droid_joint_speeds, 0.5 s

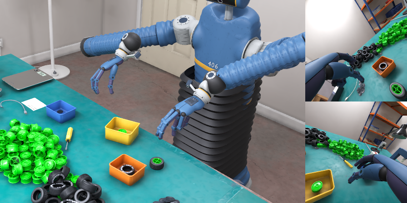R joints 74 50 -54 134 -138 101 -81, 646 -170 170, 24 29 -93, 88 -46 8, 48, tips 15 37 144, 23 100 142, 6 100 142, -10 99 137. L joints -24 134 28 125 -135 37 -79, 721 250 195, 28 -12 -95, -96 4 -29, 68, tips 15 -35 144, 23 -117 140, 6 -118 142, -9 -28 62. Torso joints 223. Camera 1682 962 979, -66 -57 -49, -68 73 7

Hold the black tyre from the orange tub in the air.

[0.07, -0.12, -0.17, 0.02, -0.12, 0.06, -0.15, 0.58, 0.000, 0.000, 0.000, 0.000, 0.000, 0.000, 0.000, 0.000, 0.000, 0.000, 0.000, 0.000, -0.21, 0.11, 0.14, -0.18, 0.20, -0.23, -0.80, 0.42, 0.000, 0.000, 0.000, 0.000, 0.000, 0.000, 0.000, 0.000, 0.000, 0.000, 0.000, 0.000, 0.000]
